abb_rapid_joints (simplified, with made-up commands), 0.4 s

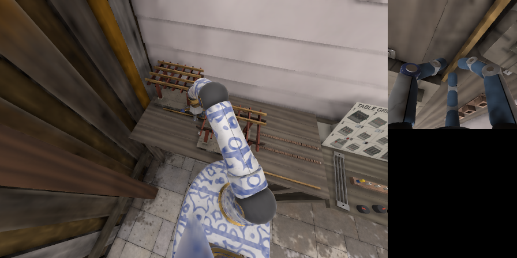R joints -40 62 -6 77 -3 40 39, 533 303 39, 9 -9 -99, 100 0 9, 22, tips 0 -20 146, 16 10 147, -16 10 147. Torso joints 578. Base. Camera 3 171 825, 47 14 -87, 29 -96 0
MoveAbsJ [-39.7,61.8,-6.2,76.9,-3.0,40.3,39.3], v10, fine, tool0;
g_MoveTo 22.3;
Set_thumb [0.0,-19.6,146.3];
Set_index [16.3,9.7,146.7];
Set_middle [-16.2,9.7,146.8];
Set_torso [578.4];
Set_base [0.0,0.0,0.0];

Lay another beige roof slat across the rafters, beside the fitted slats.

MoveAbsJ [-38.0,62.6,-6.1,75.2,-3.1,40.7,37.9], v50, fine, tool0;
g_MoveTo 22.6;
Set_thumb [0.0,-20.2,146.2];
Set_index [16.4,9.7,146.6];
Set_middle [-16.4,9.7,146.8];
Set_base [0.0,-0.2,0.0];
